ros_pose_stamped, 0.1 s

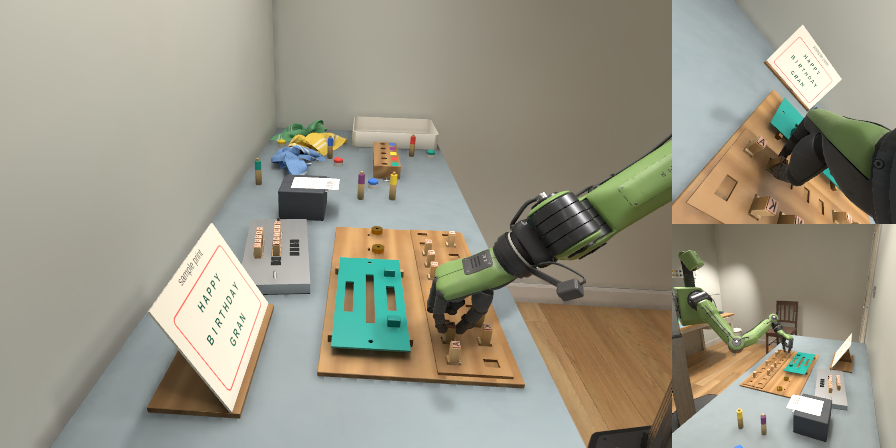R 485 -484 43, -16 -16 -97, 54 -84 5, 2, tips 15 33 125, 16 58 126, 7 43 74, -10 40 66. Base. Camera 1067 -290 482, -74 -52 -42, -59 81 3
pose: {position: {x: 0.4855, y: -0.4837, z: 0.0426}, orientation: {x: 0.954, y: 0.277, z: -0.102, w: 0.054}}
gripper: {position: 0.0024}
thumb: {thumb_x: 0.0148, thumb_y: 0.0333, thumb_z: 0.1247}
index: {index_x: 0.0157, index_y: 0.0582, index_z: 0.1263}
middle: {middle_x: 0.0065, middle_y: 0.0433, middle_z: 0.0743}
ring: {ring_x: -0.0098, ring_y: 0.0404, ring_z: 0.0657}
base: {forward: 0.0000, left: 0.0000, turn_left: 0.000}

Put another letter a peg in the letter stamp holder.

pose: {position: {x: 0.4852, y: -0.4837, z: 0.0423}, orientation: {x: 0.954, y: 0.277, z: -0.101, w: 0.053}}
gripper: {position: 0.0000}
thumb: {thumb_x: 0.0158, thumb_y: 0.0463, thumb_z: 0.1197}
index: {index_x: 0.0177, index_y: 0.0452, index_z: 0.1203}
middle: {middle_x: 0.0065, middle_y: 0.0433, middle_z: 0.0713}
ring: {ring_x: -0.0099, ring_y: 0.0404, ring_z: 0.0627}
